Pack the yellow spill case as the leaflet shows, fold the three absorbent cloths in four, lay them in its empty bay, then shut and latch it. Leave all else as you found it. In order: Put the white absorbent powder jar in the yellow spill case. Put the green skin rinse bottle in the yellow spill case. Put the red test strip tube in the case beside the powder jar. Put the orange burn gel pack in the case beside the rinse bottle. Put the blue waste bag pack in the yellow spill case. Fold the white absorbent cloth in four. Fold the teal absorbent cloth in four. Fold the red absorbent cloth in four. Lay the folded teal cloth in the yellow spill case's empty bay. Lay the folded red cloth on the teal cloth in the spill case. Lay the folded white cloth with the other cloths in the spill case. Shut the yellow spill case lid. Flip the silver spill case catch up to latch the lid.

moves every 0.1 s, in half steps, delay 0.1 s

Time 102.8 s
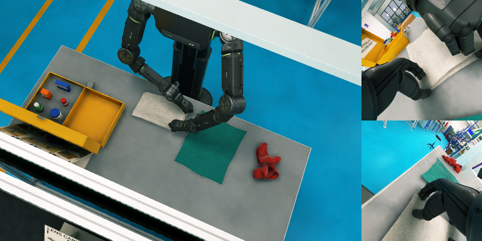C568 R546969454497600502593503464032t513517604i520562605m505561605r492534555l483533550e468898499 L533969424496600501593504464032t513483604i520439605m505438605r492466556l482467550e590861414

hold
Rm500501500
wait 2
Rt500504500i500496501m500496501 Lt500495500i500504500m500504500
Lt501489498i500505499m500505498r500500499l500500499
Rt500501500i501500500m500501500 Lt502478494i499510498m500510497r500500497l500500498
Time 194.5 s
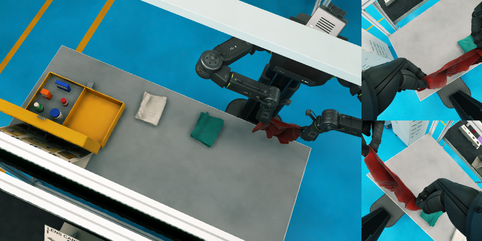C568 R634879408526584548480553417000t515538602i519546605m503542603r492536547l482535543e558817438 L673879391502583556534447578000t512464605i523459605m505458607r491464547l482465543e755831373

hold
hold
hold
hold
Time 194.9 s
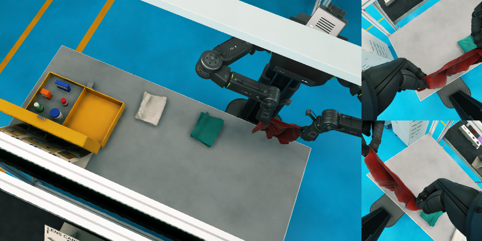C568 R634879408526584548480553417000t515538602i519546605m503542603r492536547l482535543e558817438 L673879391502583556534447578000t512464605i523459605m505458607r491464547l482465543e755831373

hold
hold
hold
hold
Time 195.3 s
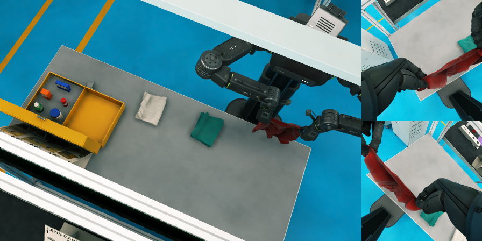C568 R634879408526584548480553417000t515538602i519546605m503542603r492536547l482535543e558817438 L673879391502583556534447578000t512464605i523459605m505458607r491464547l482465543e755831373

hold
hold
hold
hold
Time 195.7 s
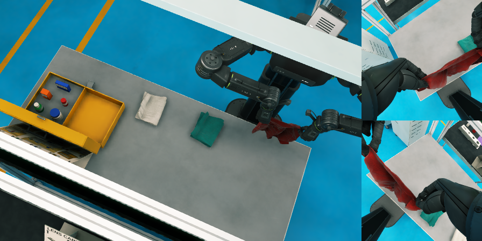C568 R634879408526584548480553417000t515538602i519546605m503542603r492536547l482535543e558817438 L673879391502583556534447578000t512464605i523459605m505458607r491464547l482465543e755831373

hold
hold
hold
hold
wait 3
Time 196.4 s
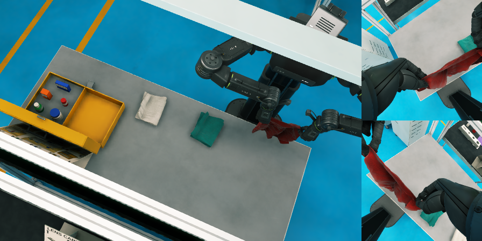C568 R634879408526584548480553417000t515538602i519546605m503542603r492536547l482535543e558817438 L673879391502583556534447578000t512464605i523459605m505458607r491464547l482465543e755831373

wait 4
R500510503e505496496 L500510503
R500524500e503496495 L501522502e499500498
R496546495e505502491 L497544497e496498495
R495564491e507516487 L495562491e491494495
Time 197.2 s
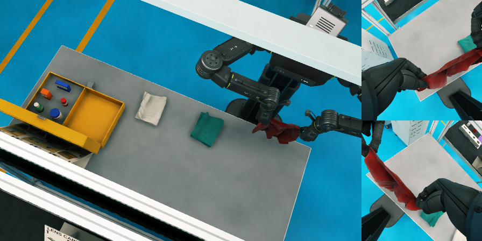C568 R634881408526584548480553417000t515538602i519546605m503542603r492536547l482535543e558817437 L673881391502583556534447577000t512464605i523459605m505458607r491464547l482465543e755831373

R490576485e506530485 L493576485e486494489
R488582479 L491582479
R483586470 L488584469497500500500
R481586461496500501500 L483586460496500501500e474526487
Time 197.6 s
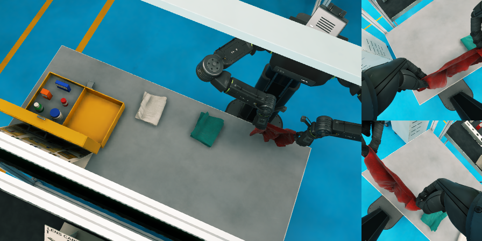C568 R633892405526584548480553418000t515538602i519546605m503542603r492536547l482535543e559820435 L671892388502583556534446577000t512464605i523459605m505458607r491464547l482465543e754831372

R477588452494500502500e506562488 L478586451494500502500e472532487
R474586446491500502500 L475586443493500503500e470540488
R471586441 L475586440493500503500
R471584439491500502500 L474584439493500503500
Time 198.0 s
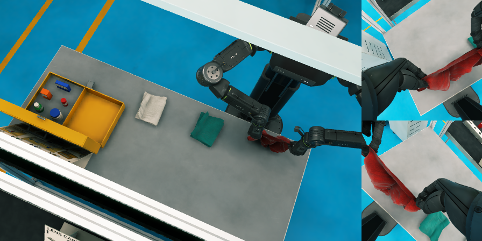C568 R629906397525585546480551416000t515538602i519546605m503542603r492536547l482535543e560829433 L668906380501584555535448578000t512464605i523459605m505458607r491464547l482465543e749835370

R472582440491500502500 L475580440493498503500
R473580445491500502500 L475578443490498503500
R474578446491500502500 L476576445
R474576449491500502500 L476576448491500505500
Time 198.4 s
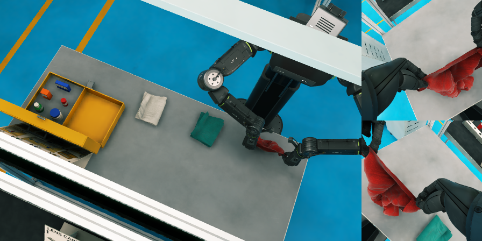C568 R625919387525587543480548415000t515538602i519546606m503542603r492536547l482535543e563837431 L664919371500586552535452580000t512464605i523459605m505458607r491464547l482465543e744842369

R474574449490500503500e528540480 L477574446491500505500
R475572450 L477570449491500505500
R480560457491502502500 L480558457
R485546469 L486544467494498502500e469518497
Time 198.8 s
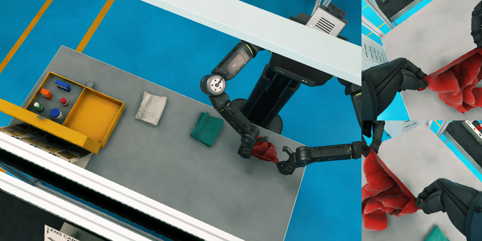C568 R621930379524588540480545413000t515538602i519546606m503542603r492536547l482535543e566843429 L660930362499588548536455582000t512464605i523459605m505458607r491464547l482465543e738848368

R489526480494500502500 L492524481
hold
hold
L500500500498500501500
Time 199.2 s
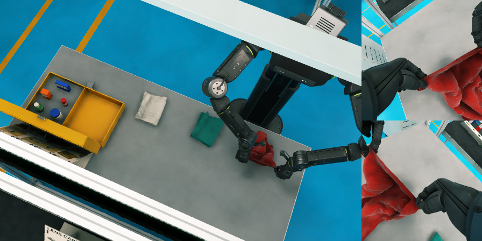C568 R620935375523590538479543412000t515538602i519546606m503542603r492536547l482535543e569847428 L659935359498588547536457583000t513464605i523459605m505458607r491464547l482465543e735850367

hold
hold
B501500500
L500498503 B508502500
B519505501
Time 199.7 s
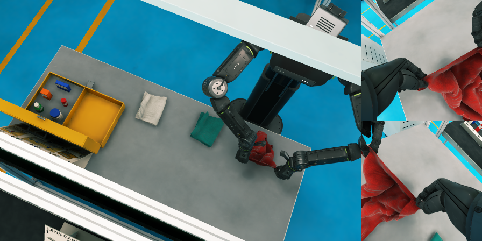C568 R619935375523590537479542412000t515538602i519546606m503542603r492536547l482535543e569847427 L659935358497589546536458583000t513464605i523459605m505458607r491464547l482465543e735850367

B530507501
B534508501
B530507500
B519505500
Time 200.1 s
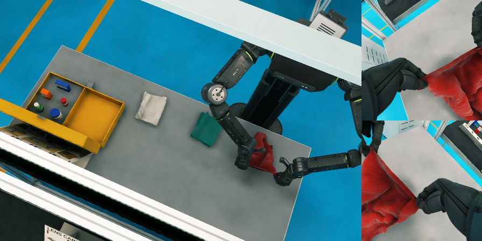C568 R618935364523590537479542412000t515538602i519546606m503542603r492536547l482535543e567847416 L657935348497589546536458583000t513464605i523459605m505458607r491464547l482465543e732850357

hold
hold
hold
hold
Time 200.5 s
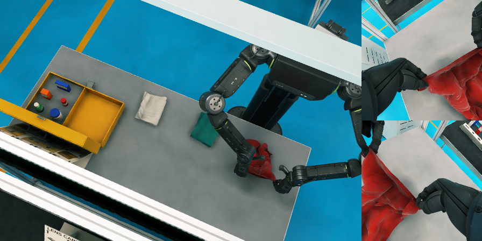C568 R617935359523590538479542412000t515538602i519546606m503542603r492536547l482535543e565847412 L656935342497589546536458583000t513464605i523459605m505458607r491464547l482465543e733850352

hold
hold
hold
hold
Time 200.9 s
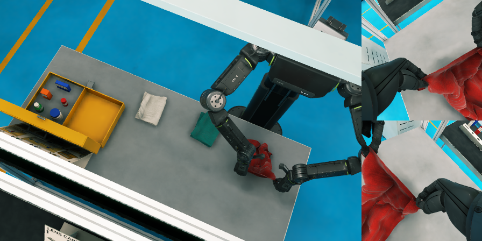C568 R617935359523590538479542412000t515538602i519546606m503542603r492536547l482535543e566847411 L656935342497588547536457583000t513464605i523459605m505458607r491464547l482465543e732850352

R502496509
hold
hold
hold
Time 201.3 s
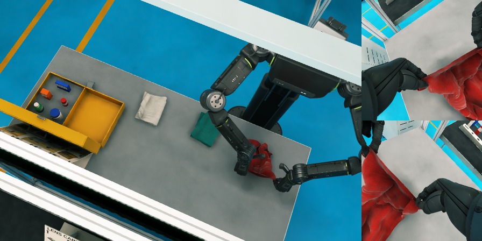C568 R617935360523590537479542412000t515538602i519546606m503542603r492536547l482535543e566847411 L656935343497589546536458583000t513464605i523459605m505458607r491464547l482465543e732850352

hold
hold
R496508495 L496508495498500501500
R492520483497502500500 L492522483
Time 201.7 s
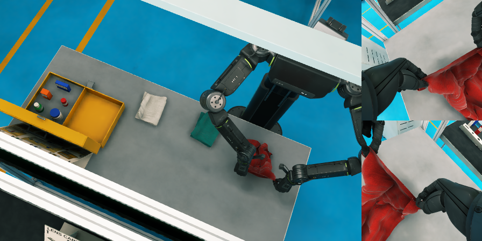C568 R617935359523590538479542412000t515538602i519546606m503542603r492536547l482535543e566847411 L656935343497589546536458583000t513464605i523459605m505458607r491464547l482465543e732850352

R484542467494502502500 L484542467494500502500
R477560452491504502500 L477558452493500503500
R473570445490504503500 L473568445490500503500
R473572445490506503500 L472572443488500504500
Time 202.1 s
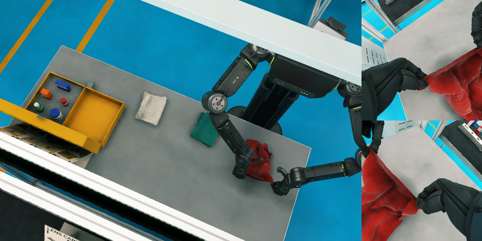C568 R615940355523591536478540411000t515538602i519546606m503542603r492536547l482535543e569851410 L654940338497589545536459584000t513464605i523459605m505458607r491464547l482465543e728853352

R476570448488506504500 L473572447488500504500
R477568452487506503500i498486494 L475570450487500506500
R476566455485506504500 L479566455487500506500
R478564456485504504500 L480564457487500506500e438542519
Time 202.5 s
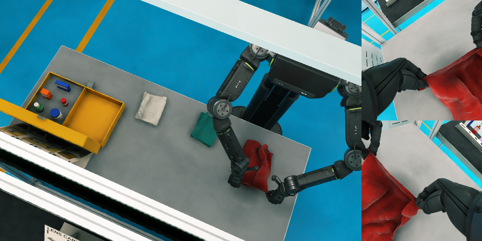C568 R611951346523592530475536410000t515538602i519546606m503542603r492536547l482535543e576859408 L649952329495591540537465586000t512464605i523459605m505458607r491464547l482465543e719860353

R480562459485504504500 L481560461487500506500
R481558464485504504500 L483556463487500506500
R483548473487504506500 L487546472487500506500
R488534482 L491534479
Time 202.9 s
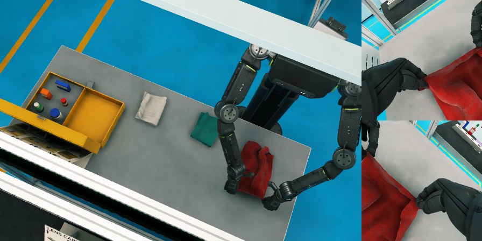C568 R608962339522595524473529408000t515538602i518546606m503542603r492536547l482535543e586868408 L646962322492593535539471588000t512464605i523459605m505458607r491464547l482465543e711867357

R492520491493502503500 L494520489
Rt501519490 L497510497496500501500
hold
hold
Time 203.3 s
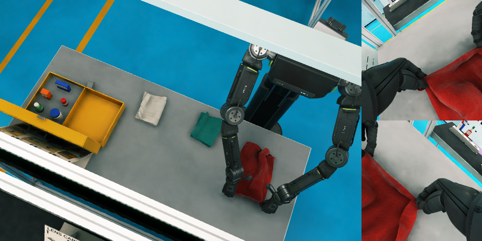C568 R606966336521596519471525407000t515538602i518546606m503542603r492536547l482535543e592872408 L645966319490595531539475589000t512464605i523459605m505458607r491464547l482465543e706871359

hold
hold
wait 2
R502496506 L499496506
hold
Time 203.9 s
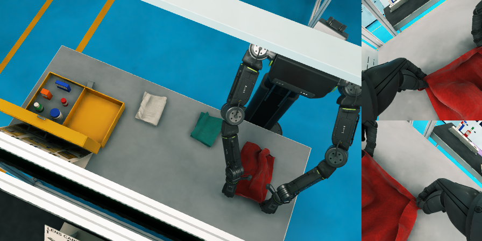C568 R606967336520596519471524407000t515538602i518546606m503542603r492536547l482535543e592872408 L645967319491595530539476589000t512464605i523459605m505458607r491464547l482465543e706871359

hold
hold
R501496504
hold
hold
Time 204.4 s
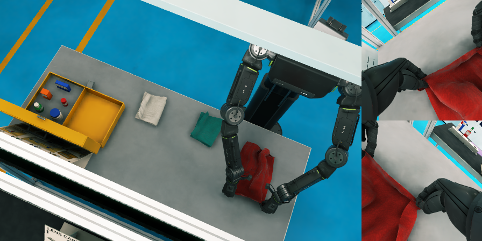C568 R606966336520596519471524407000t515538602i518546606m503542603r492536547l482535543e592872408 L645966319491595530539476589000t512464605i523459605m505458607r491464547l482465543e706871359

R501496504i498487494 L501496504t503477490i494510496
R501494504t500513494i499490495m501495497r500500501l500499501 L500494503t502482493i495507497m499511494r500500501l500500501
R499492506t498497500i501501499m502505501r500499505l500499503 L501492502t501496497i497499499m500500497r500501505l501502505
R497490505t498481502i502513500m501517502r500497506l501497505 L503490497t501510499i500489500m500488499r501503506l501502504
R497492505t497473503i501520500m501524502r500499506l501498505 Lt500517499i500480500m499479500r500502506l501502506
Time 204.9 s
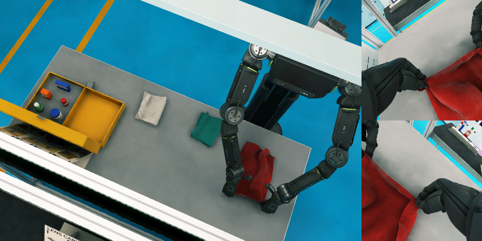C568 R606966336520596519471524407000t516538602i519548605m504545604r492535550l482534545e591871408 L645966319491595530539476589000t512466605i520458605m506457606r491465550l482466545e706870359

Rt497474502i501519500m501522501 Lt500525498i500474497m499476498
Rt499487500i500510500m501510500r500501503l500500502 Lt500518500i499481499m500484499r500499503l500500502
R501496504t500497500i500502500m500502500r500500502 Lt500509500i499492500m500494499r500500502l500500501
Rm500498500l500500501 Lt500501501r500500501
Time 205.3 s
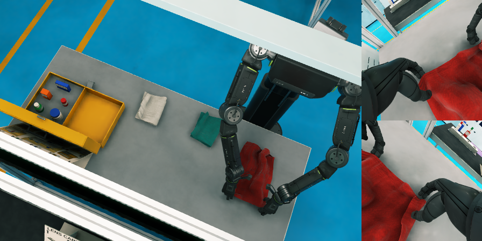C568 R606965336520596519471524407043t512512604i520567605m506568605r492534555l482533549e590871408 L645965318491595530539476589041t513487604i520433604m505434604r492466555l482467549e707870359

hold
Lt500499500
hold
Lt500499500i500502500m500501500
R503492503 L502494506496504501500t500495499m500502500
R505486503500498500500t500501500i500499500m500499500e495486494 L503490507493510501500t500498500
R511476501497496500500 L503488510487518503500t500497500m500501500
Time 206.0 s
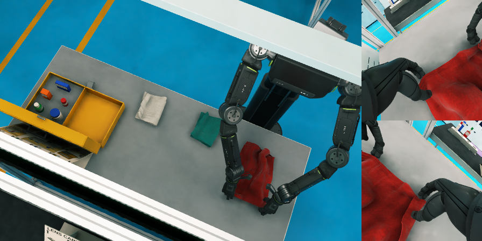C568 R606965336520596519471524407040t513513605i520566605m505566605r492534556l482533550e590871408 L645965319491595529540476589037t513485604i519435605m505435605r491466555l482468550e707870359

R516472500496492501500 L504486512483526504500t500492499i500505500m500504500r500500498l500499499
R522474498493490503500t500506499i500497499m500497499r500500499 L506490513479530506500t500497500r500499500l500499500
R527482501490488503500t500502500i500498500m500498500r500499500 L507494512478532508500t500496500m500504500r500500501
R536492500485486504500i500499500m500499500r500499500 L509504511476534509500i500504500m500504500r500500501
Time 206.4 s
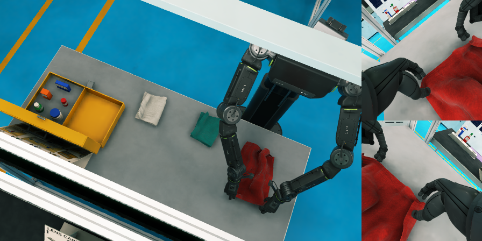C568 R608962335519597517475522406035t513516604i520563605m505564605r492534555l482533550e587867407 L646964319492597522552485584028t513480604i519440605m505439605r492466555l482467549e711869358

R540500501480486504500t500505499i500497500m500497500r500500499 L510514510476534509500t500498500i500501500m500501500
R539506504478486505500t500502500i500498500m500498500r500501500 L509520508481528508500t500500501i500501500m500501500
R532510508477490503500t500504500i500495500m500495500 L506522508487522506500t500498500i500501500m500501500
R520516509480494504500t500503500i500496500m500495500r500500501 L504522505t501490498i500505499m500505499r500500498l501500499
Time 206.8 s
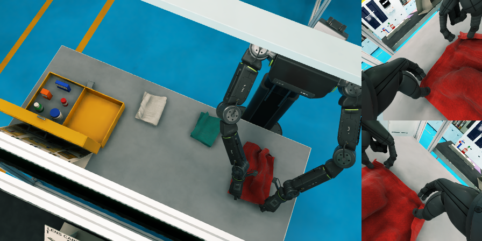C568 R614962335515598509481511402030t513519604i520561605m505561605r492534555l482533550e587868407 L647966320491599512566497575025t513479605i519442605m505441605r492466555l482467550e715871359

R513522510481496502500t500504500i500496500 L501520504t500498499i501500500m501500500r501500500l500501500
R505522509486498501500t500504500i500496500m500495500 L500516503t500492498i500503499m500503499r500500499l500500499
R499520508490500500500t500503500i500496500m500495500 L500510503t499505501i500499501m500499501r500500501l500500501
R489514512t500504500i500496500 Lm500500501
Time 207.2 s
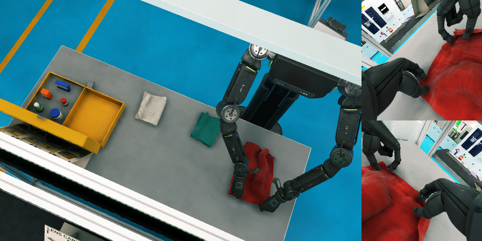C568 R616965335514599500484502401020t513523604i520556605m505555605r492534556l482533550e587872410 L647969320490599510569500573016t513473603i520444605m505444604r492466555l482467549e713873361

R474506516t500504499i500498499m500498499r500500499
R461502521t500501500i500499500m500499500r499500500e473496511 L501500504
R451500522t500503500i500499500m500498500r500500499e466490515
R445500521t500509497i499495499m500495498r500500498l500500498e466490515
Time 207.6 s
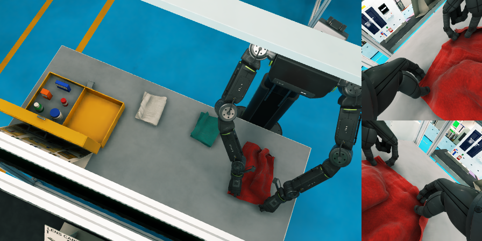C568 R612966337514599498483500401014t513526604i520553605m505552605r491534555l482533550e585874413 L647970320490599510569500573021t512477604i520443606m505444605r492466555l482467550e712874361

R446502523t500501500i499500500m500499500r501500500l501500500e467492516 Lm500498501
R451506522t500498501i500501501m500502501r500500501l500500501e476498514
R452512521i501502501l500500501e483502514
R460514517e490504513 Lm500497502
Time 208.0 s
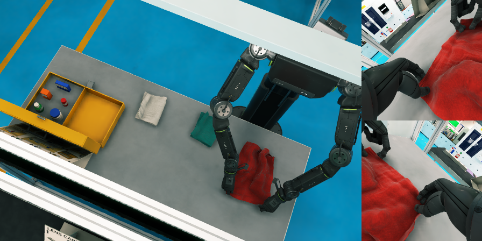C568 R604967340514599498483500401011t513528604i519553605m505551605r492534555l482533550e580873415 L647970320490599510569500573021t512478604i520443606m505444605r492466555l482467550e712874361

R466512515e492504509
R479506512e495502507
Re498500501
Lm500496502
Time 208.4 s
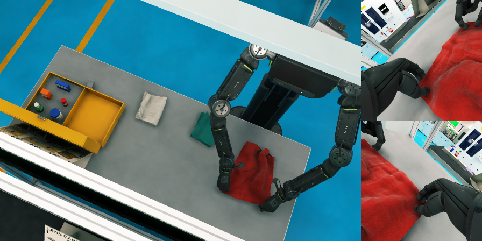C568 R598969342514599498483500401013t513526605i520552605m505552605r492534556l482533550e578874417 L647969320490599510569500573021t512478604i520443606m505445605r492466555l482467550e712874361

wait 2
Lm500495502
L501502504500500500500
R500500500
R502500499
Lm500494502
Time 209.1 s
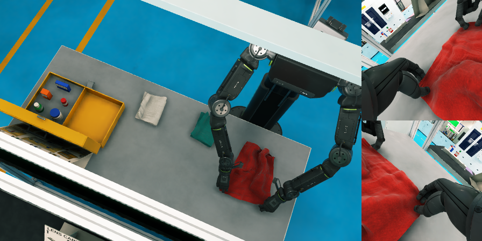C568 R598969343514599498483500401013t513526605i520552605m505552605r492534556l482533550e578874418 L647969320490599510569500573021t512478604i520443606m505445605r492466555l482467550e712874361

hold
hold
R498490501t500499500i500501500m500501500 L501492504t500501500m500493502
R498480504t500498500i500502500m500502500 L504480505t500502500i500498500m500491502
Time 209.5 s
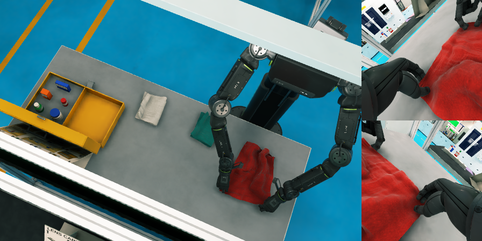C568 R598969342514599498483500401013t513526605i520552605m505552605r492534556l482533550e578874417 L647970320490599509569500573021t512478604i520443606m505444605r492466555l482467550e712874361

R496462508t500497500i500503500m500503500 L507462505
R499446514t500498500i500502500m500502500 L509442508t500502500m500498499
R505430522t500497500i500503500m500503500 L515426519500498500500i500499500m500503499e566464483
R511422532501502502500i500502500m500502500 L521416532499496498500t500502500i500498500e577462487
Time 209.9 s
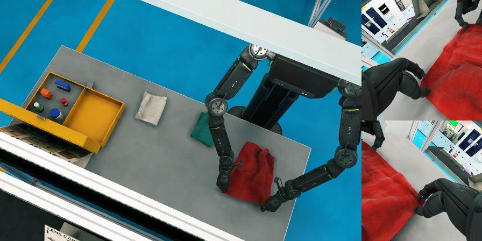C568 R598963343514599498483500401019t513524605i520555605m505555605r492534556l482533550e574871418 L648964320490599510569500573028t512480604i520441606m505437606r492466555l482467550e717872360

R522414549501504502500t500496500i500504500m500504500e439452526 L530412550500492497500
R528410567503506503500t500498500i500502500m500502500e440450531 L537408565499488496500m500501499
R537410584504506505500t500496500i500503500m500503500 L544410583501484494500
R541418595507508505500t500498500i500501500 L548416595499482493500
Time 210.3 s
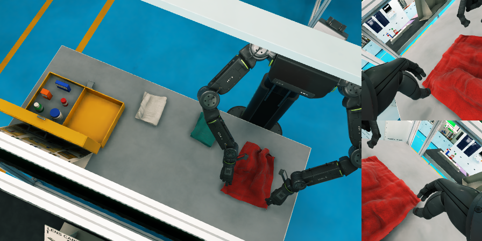C568 R601950350512599498481501402025t513521605i520558605m505558605r492534556l482533550e564864423 L653951327491599509565499576029t512481604i520440606m505440605r492466556l482467550e731866359

R545434600507508505500t500498500i500502500m500502500 L549432602499484493500
R546450602507506505500e474488531 L547450606499486493500
R547468603507504505500t500499500e483498527 L545468607501488492500
R549478605508504507500e489506522 L544478608501490492500
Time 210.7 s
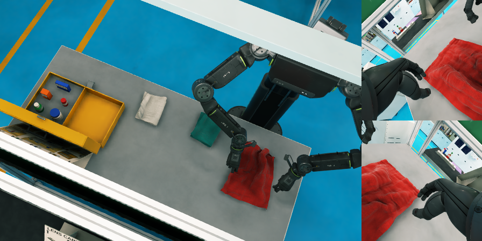C568 R607940365509600501477503403029t513519605i520560605m505560606r492534556l482533550e557859429 L660940343494600507558497581029t512481604i520440606m505440605r492466556l482467550e744864362

R550486609508504507500e495514519 L545486613500492490500
R553490614508504507500e501522517 L544490618501494489500
R558492620508502507500e507528515 L544492624501494489500
R558494620508502507500e513534513 L544492624501496489500
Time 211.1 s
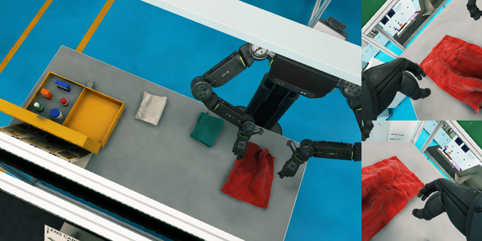C568 R615938382506600504475505403030t512518605i520561605m505561606r492534556l482533550e555861433 L667938360499600507554495584029t512481604i520440606m505440605r492466556l482467550e750865367

R553496604508502507500e516528500 L537494609501496492500
R541498580e520498464 L528496585499498493500
R526498551e516482453 L517498553
hold
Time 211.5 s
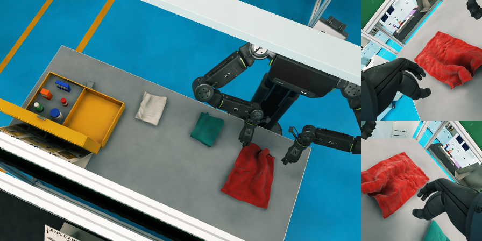C568 R623937398503600507473508404030t512518605i520561605m505561606r492534556l482533550e558865433 L673937376503600507552492585029t512481604i520440606m505440605r492466556l482467550e753868371

R503500510 L503500510
R501500504503500500500
hold
hold
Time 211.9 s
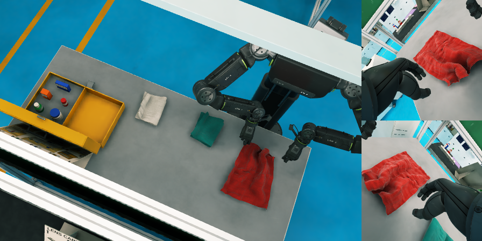C568 R624937400502600508473508404030t512518605i520561605m505561606r492534556l482533550e559863429 L674937378504600507552492585029t512481604i520440606m505440605r492466556l482467550e753869372

hold
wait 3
L500502500
hold
hold
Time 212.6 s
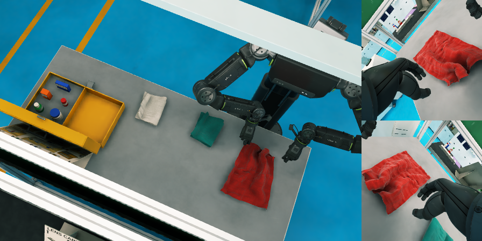C568 R624937400502600509473509404030t512518605i520561605m505561606r492534556l482533550e559863428 L674937378504600507552492585029t512481604i520440606m505440605r492466556l482467550e753869372

hold
hold
R504506502497498500500t500501500i500499500m500499500 L495506504t501499500i500501499m500501500
R511516501496496498500t500504500i500497500m500497500 L488516504500504503500t501497500i500504499m500502500
R523536502493492498500t500504499i500498499m500498499 L475534504498508507500i500503500m500501500
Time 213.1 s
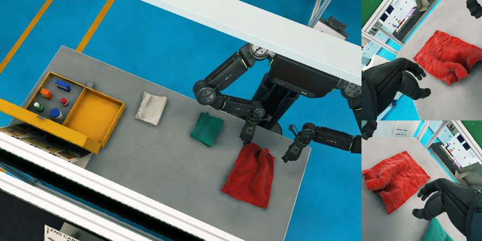C568 R624938400503600508474509404029t513519605i520560605m505560606r492534556l482533550e559863428 L673938378504600507552492585028t512481604i520440605m505440605r492466556l482467550e753869372

R532554502490490498500t501510498i499496499m500496498r500500498l500500499 L465552505496510511500t501492498i500504499m500503499r500500498l500500499e473526501
R538568503487488497500t500504500i500496500m500495500r500501500l501500500e531558513 L461566506494512512500t500497500i500503500m500504500r499500500l500501500
R538576503486488496500t500502500i500499500m500499500r500501500e532570533 L462574507494512512500t500497500i500504500r500500501
R532580502489490496500t500506498i500497499m500496499r500500499l500500499e529574551 L468580505495510509500m500503501r500500501
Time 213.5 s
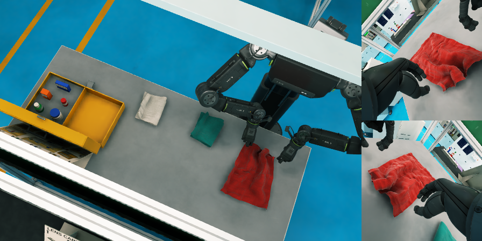C568 R629946399503600504479504402017t513526604i520556605m505555605r492534555l482533550e563868429 L668946378500600505557496582019t513476604i520445605m505444605r491466555l482467550e750873372

R524584504492492496500t500501500i500497500m500498500r500499500l500500501e529568549 L477584506496508508500i500499500m500500501
R514586504t500503499i500499500m500498500l499500500 L485586504t500493498i500503499m500504499r500500498l501499499
R507584502t501508498i499496500m500496499r500500499l500501499 L493584503t499500500i500500501m500501500r500500499l500499500
R503570503t500498501i500499501m500499501r500500501l501500500 L497570503t500494498i500504499m500504498l500499499
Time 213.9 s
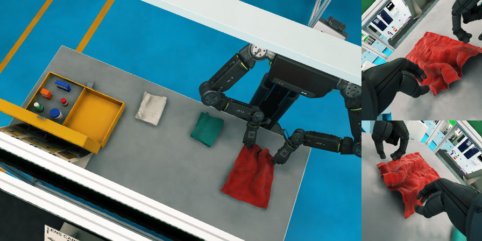C568 R632959399505600500483501401013t513528603i520554605m505553605r492533555l482533550e568879435 L664959379496600503561500580013t513472603i520447605m505447605r492466555l482467550e745879374

R501552502t500502500i500498500m500498500r500501500l501500500 L500552503t500502501i500500501m500500501r500500501l500500501
R501534502t499494502i501501500m500502501r500500501 L501534502t500498499i500502499m500502499l501500500
R500524503 L500524503t501492498i499504499m500504499r500499498l501500498
R498518501 L501518502t500502501i500499500m500499500r500500501l500501500
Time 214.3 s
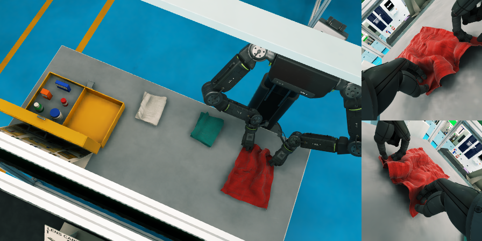C568 R633968399505600499483500401011t513529604i520552605m505552605r492534555l483533550e571884437 L664968379495600503561500579010t513471603i520449605m505448605r492466555l482467550e742883377

R498514501i500500501 L500514500m500498501r500500501l500500501
hold
R501504502 L501504502
L501504502t500504501
